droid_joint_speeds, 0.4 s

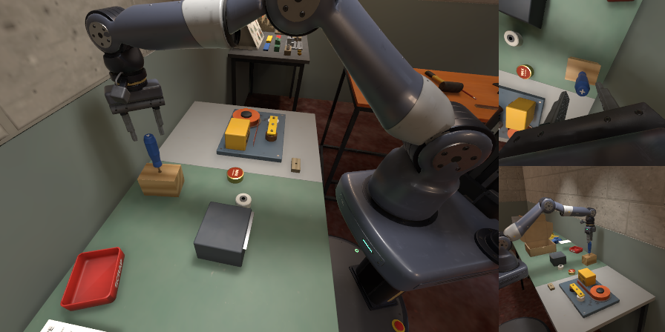R joints 22 61 37 1 83 51, 648 -231 206, 0 2 -100, 96 29 0, 53. Torso joints 541. Base. Camera 485 276 534, -15 -72 -68, -98 17 3

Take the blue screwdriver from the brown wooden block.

[0.01, 0.14, 0.16, 0.02, -0.30, -0.02, 0.60, 0.000, 0.000, 0.000, 0.000]
